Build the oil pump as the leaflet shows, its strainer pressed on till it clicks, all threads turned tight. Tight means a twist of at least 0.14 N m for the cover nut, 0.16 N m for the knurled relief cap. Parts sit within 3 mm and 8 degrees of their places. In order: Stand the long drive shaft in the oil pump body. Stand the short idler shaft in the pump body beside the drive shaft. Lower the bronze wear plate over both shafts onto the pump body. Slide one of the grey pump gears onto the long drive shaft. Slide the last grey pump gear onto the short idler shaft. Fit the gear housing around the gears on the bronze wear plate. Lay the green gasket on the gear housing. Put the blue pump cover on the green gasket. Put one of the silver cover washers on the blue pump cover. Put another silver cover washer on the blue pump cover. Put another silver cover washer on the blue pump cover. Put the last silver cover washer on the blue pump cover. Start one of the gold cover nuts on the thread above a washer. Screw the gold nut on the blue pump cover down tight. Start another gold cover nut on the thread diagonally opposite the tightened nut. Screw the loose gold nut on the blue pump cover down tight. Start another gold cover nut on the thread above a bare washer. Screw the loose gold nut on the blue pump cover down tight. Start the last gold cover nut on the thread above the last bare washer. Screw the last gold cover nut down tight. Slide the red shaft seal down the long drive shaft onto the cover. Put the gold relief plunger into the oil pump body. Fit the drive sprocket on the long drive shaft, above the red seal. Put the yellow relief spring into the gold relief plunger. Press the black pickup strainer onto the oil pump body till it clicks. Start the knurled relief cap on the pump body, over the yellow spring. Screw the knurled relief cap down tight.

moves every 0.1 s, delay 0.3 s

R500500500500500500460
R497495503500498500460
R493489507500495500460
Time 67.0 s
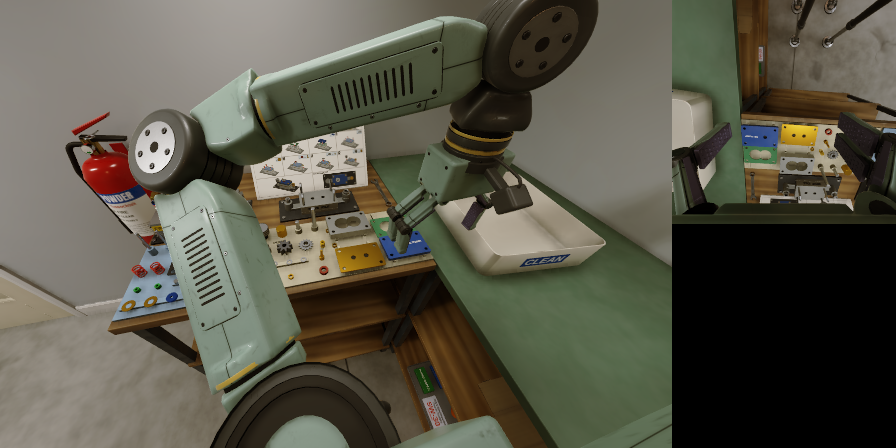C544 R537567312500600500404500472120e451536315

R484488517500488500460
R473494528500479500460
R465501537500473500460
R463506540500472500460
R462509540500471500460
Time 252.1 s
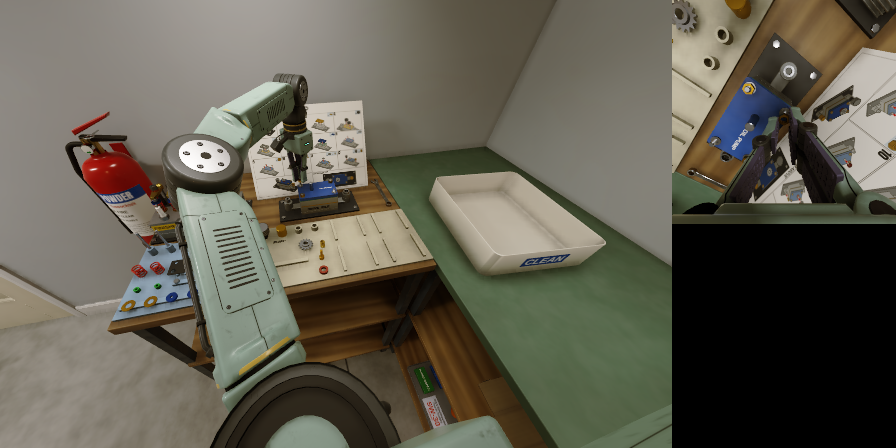C544 R469600407500600500423500564012e450545319

R501505499500522500500
R501502498500542500500
R501502497500553500500
R501502497500554500500
R500502497499553500500
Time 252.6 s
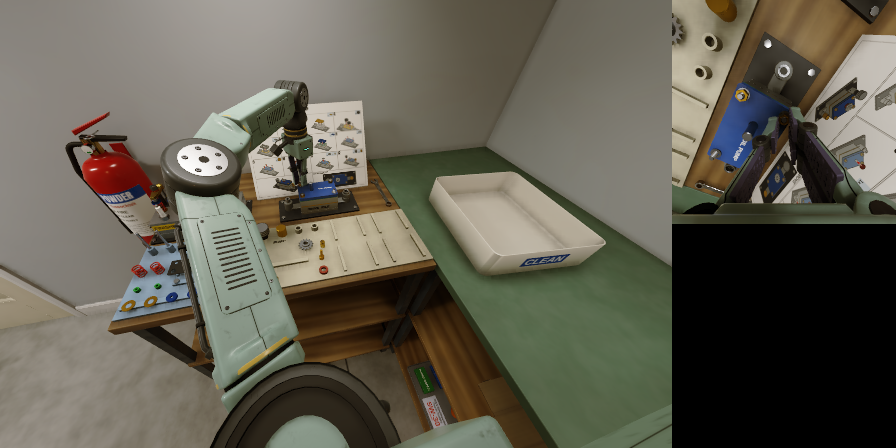C544 R469603407500600500439500579012e449547319

R500502497499553500500
R499502497500555500500
R498502498500555500500
R498502498499554500500
R498502499499554500500
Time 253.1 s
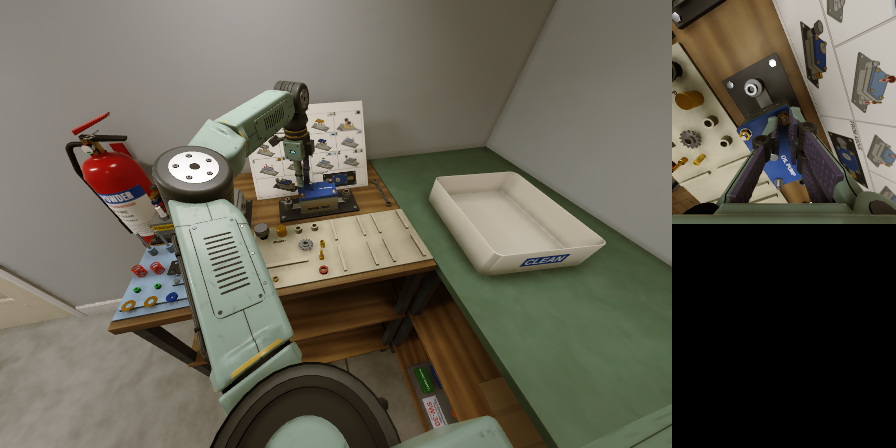C544 R469603406500600500532500595012e446549319

R497502499500554500500
R497502500500554500500
R497502500500554500500
R497502501500554500500
R498501501500554500500
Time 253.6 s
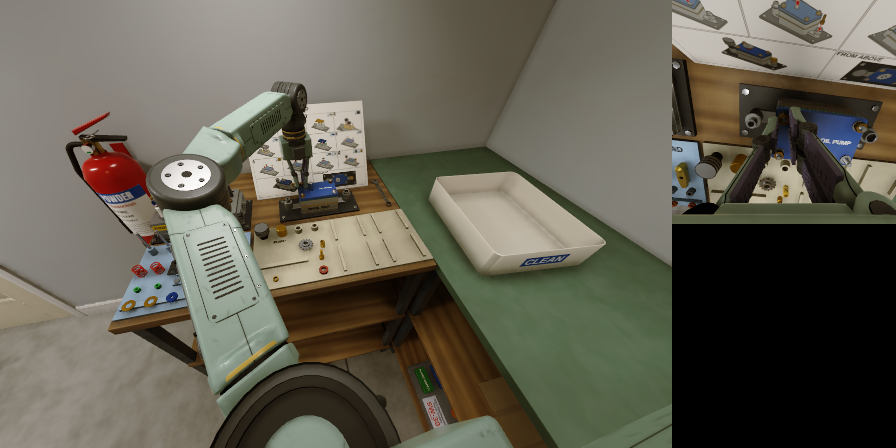C544 R468603405500600501597500525012e444552318

R498501502500555500500
R498501502500554500500
R499501503500554500500
R499501503500554500500
R500501503500554500500
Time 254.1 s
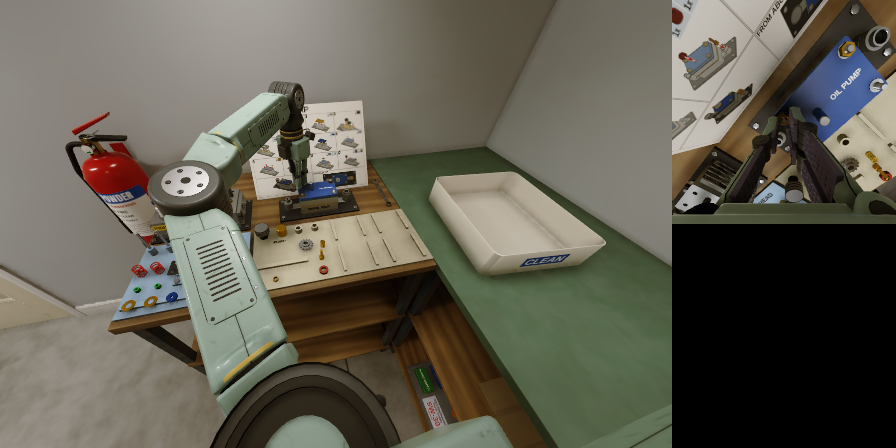C544 R466603405500600500573500432012e443555318

R500501503500554500500
R501501503500553500500
R502501503500553500500
R502501503500554500500
R502501502500553500500
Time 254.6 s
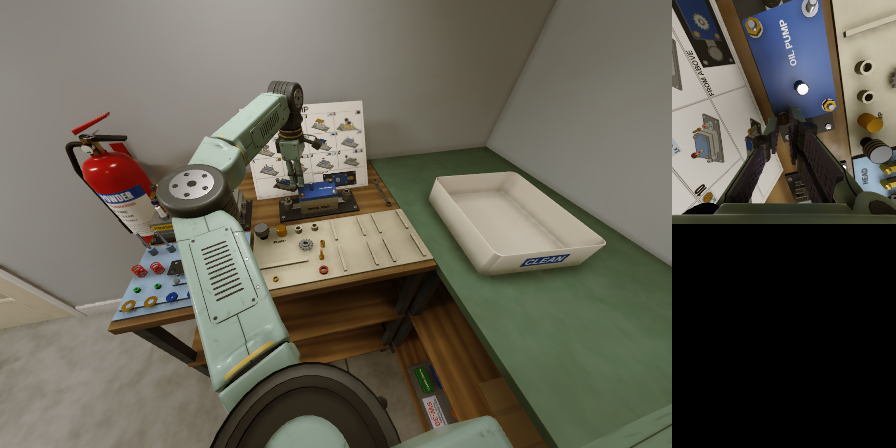C544 R466603406500600500483500402012e444557320

R503501502500554500500
R503501501500554500500
R503501500500549500500
R502501500500531500500
hold
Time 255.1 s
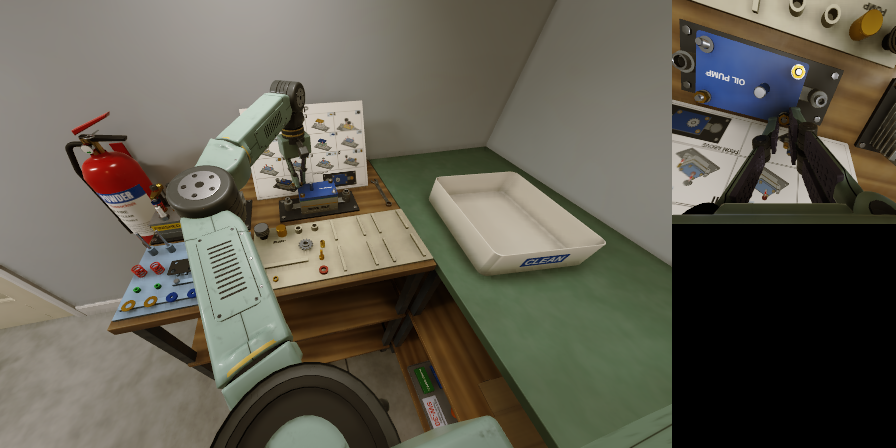C544 R467603408500600500408500462012e446559321

R500501500500502500500
hold
hold
R500501500500499500510
R500501500500499500509
hold
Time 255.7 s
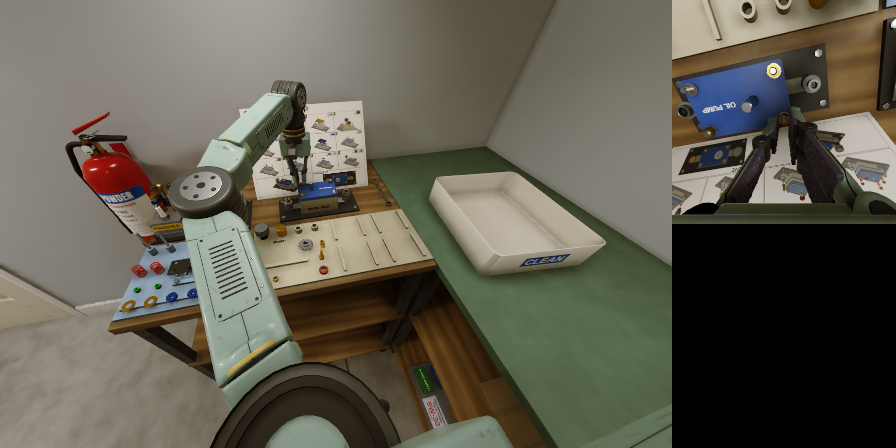C544 R467603408500600500400500498012e446559322

hold
R500499499
R500499497
R500500495500497500500
R500500496500478500500
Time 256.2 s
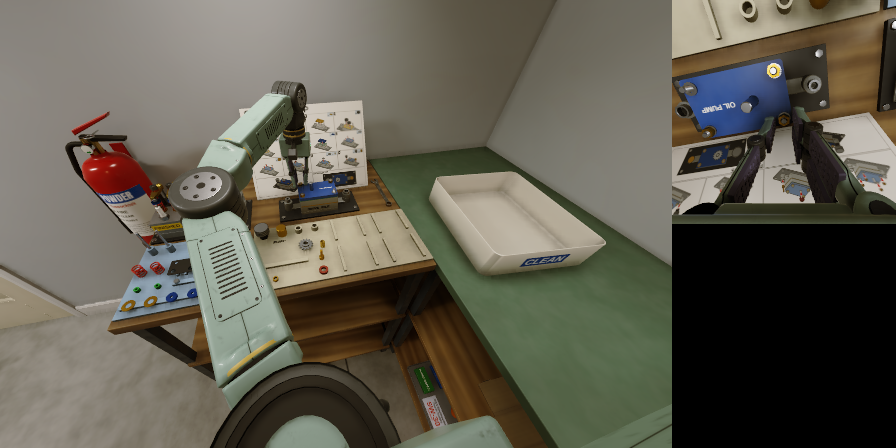C544 R467604408500600500400500498021e446559322

R500500498500458500500
R501500500500447500500
R500500500500445500500
R500500500500446500500
R500500500500446500500
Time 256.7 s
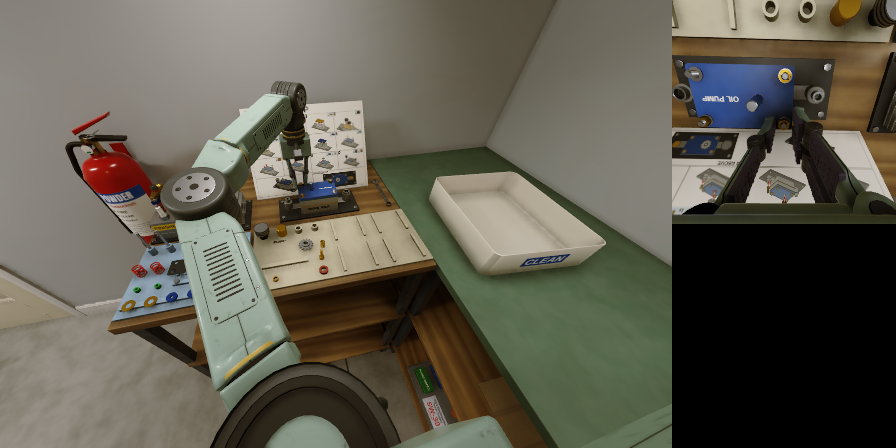C544 R468603406500600500403500476021e444559320

R500500500500446500500
R500500500500446500500
R500500500500445500500
R500500500500446500500
R500500500500446500500
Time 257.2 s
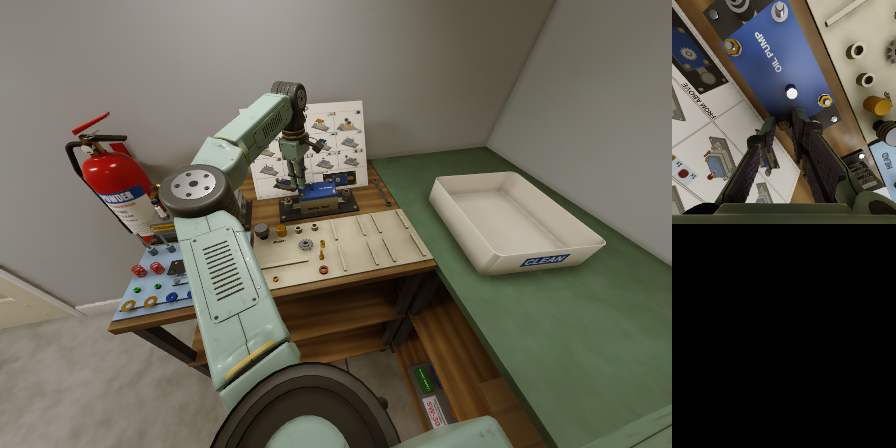C544 R468604406500600500477500403021e445557320

R500500500500445500500
R500500500500446500500
R500500500500447500500
R500500500500445500500
R500500500500445500500
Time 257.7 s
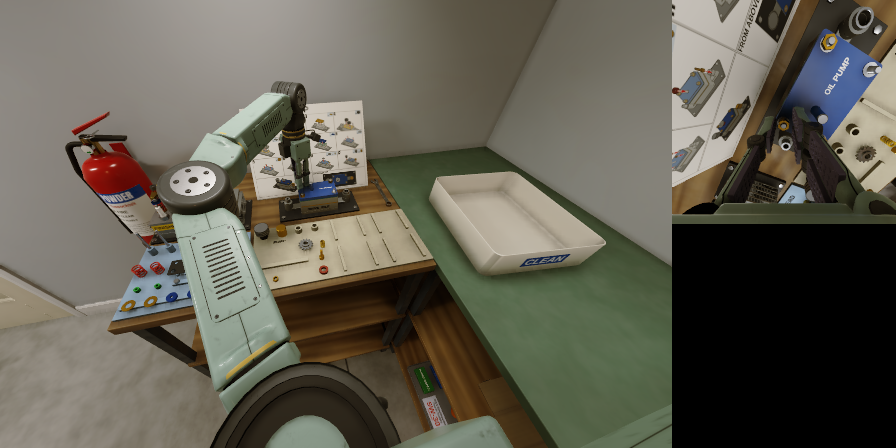C544 R468604406500600500571500430021e445555320

R500500500500446500500
R500500500500446500500
R500500500500446500500
R500499500500446500500
R500499500500445501500
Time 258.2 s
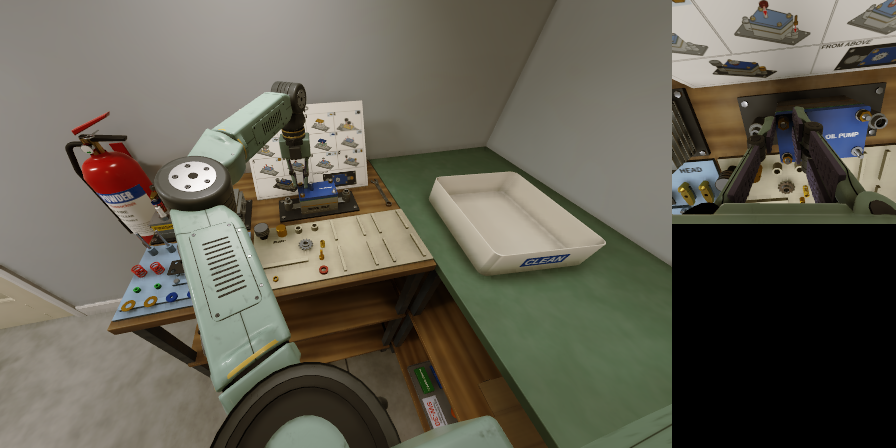C544 R468604406500600500598500522021e445553319

R500500500500445500500
R500500500500446500500
R499500500500445500500
R500500500500445500500
R500500500500449500500
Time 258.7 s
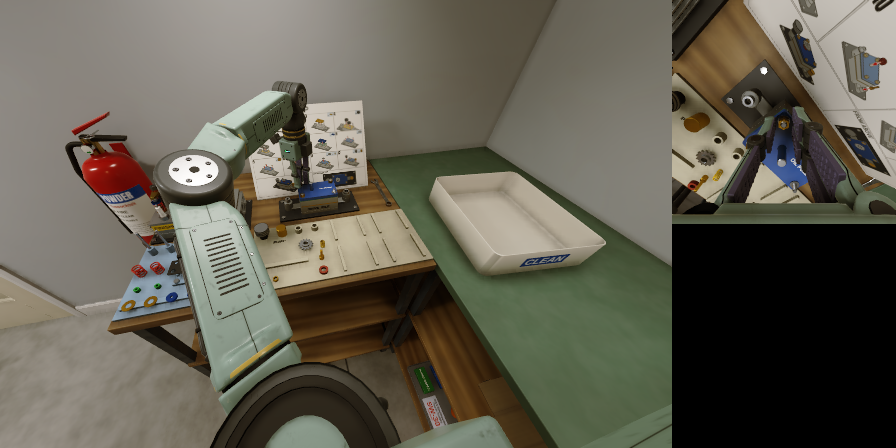C544 R468603406500600500534500594021e446550319

R500500500500469500500
R500500500500488500500
hold
hold
R500500500500500500486
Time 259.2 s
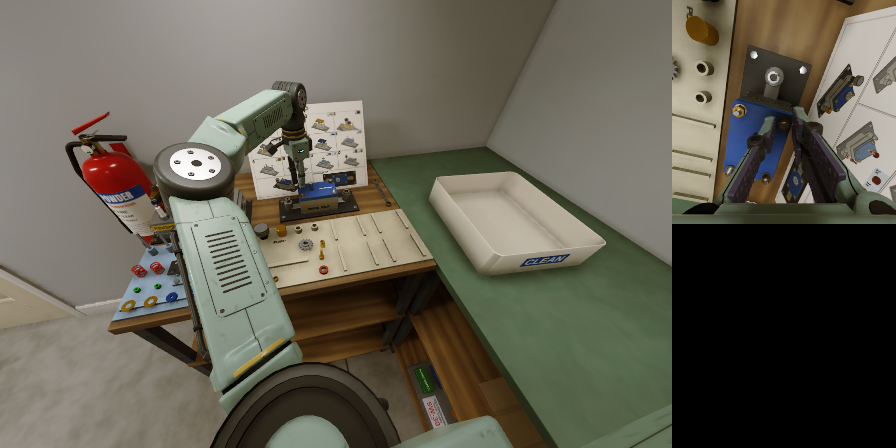C544 R468603406500600500452500588021e447548318

hold
hold
hold
hold
hold
hold
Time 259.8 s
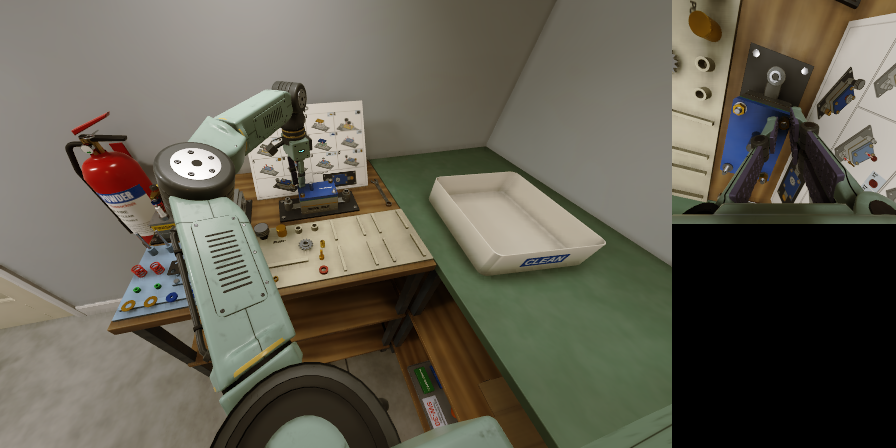C544 R468603406500600500448500585013e447548318

hold
hold
hold
R500500500500504500500
R500500500500523500500
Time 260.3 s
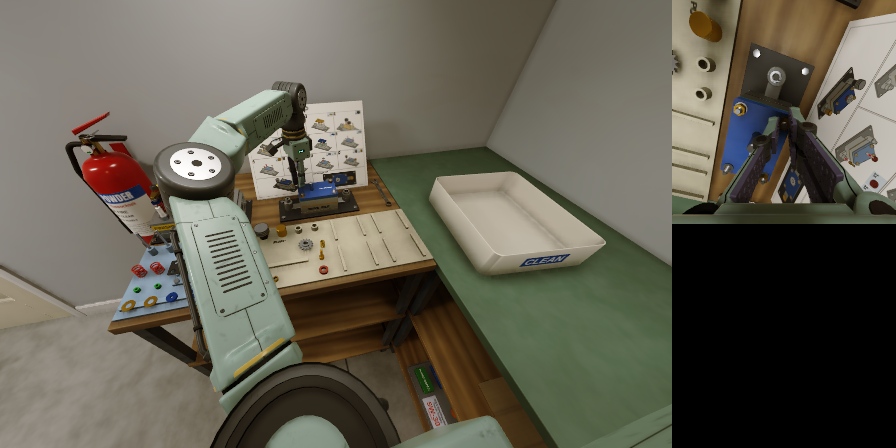C544 R468603406500600500448500585011e447548318

R500500501500543500500
R500500501500551500500
R500500501500553500500
R500500501500553500500
R500500501500554500500
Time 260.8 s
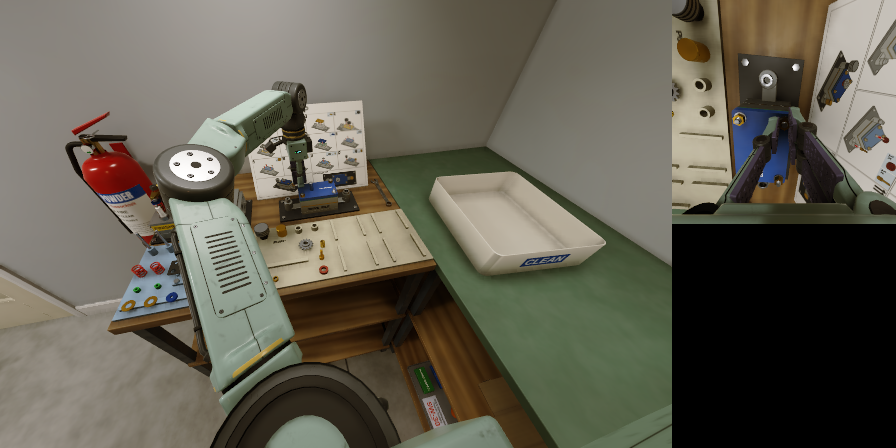C544 R468604406500600500470500595011e447549318

R500500501500555500500
R500500500500555499500
R501500500500554499500
R501500500500553500500
R501500500500554500500
